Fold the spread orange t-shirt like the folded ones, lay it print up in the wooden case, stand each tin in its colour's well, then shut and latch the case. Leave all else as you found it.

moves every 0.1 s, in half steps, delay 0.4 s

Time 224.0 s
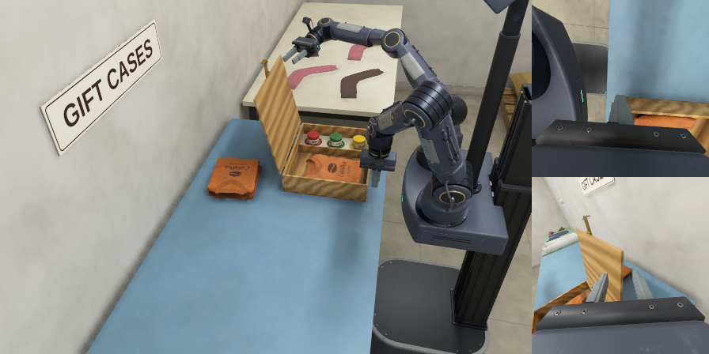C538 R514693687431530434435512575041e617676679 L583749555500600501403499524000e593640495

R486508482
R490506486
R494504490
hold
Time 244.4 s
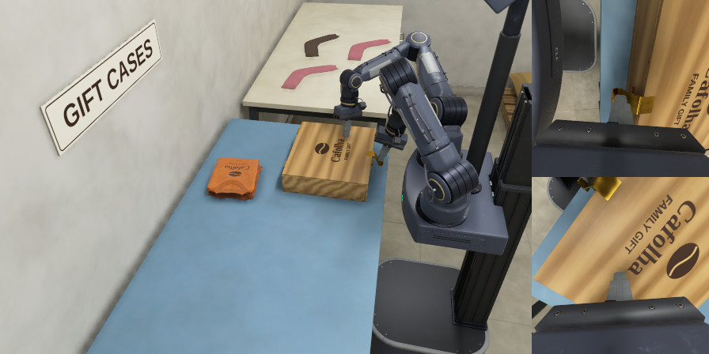C538 R570758646495598481415486450000e642685691 L600765613475597507406474524000e591653560

L494510500
L492510500
L492510502
L492510502
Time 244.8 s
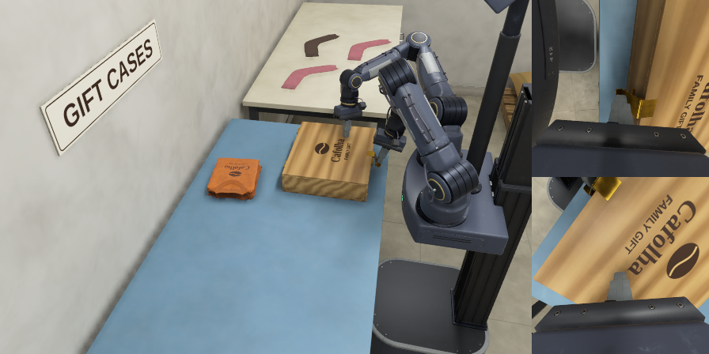C538 R570758646495598481415486450000e642685691 L599767613475597507406474523000e591654561

L492508500
L492506500
L492506500
L490506500
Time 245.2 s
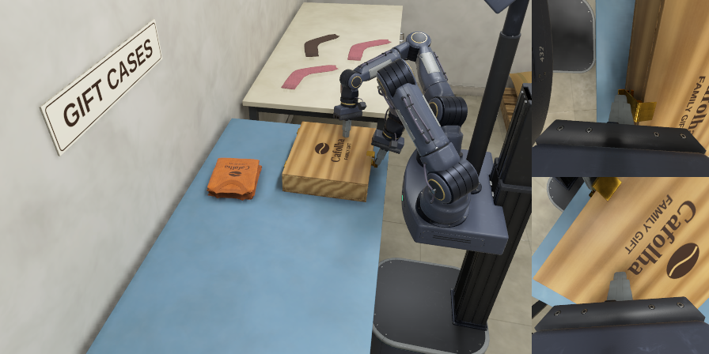C538 R570758646495598481415486450000e642685691 L597769614475597507406474523000e590655561

hold
L488506502
hold
L486506502
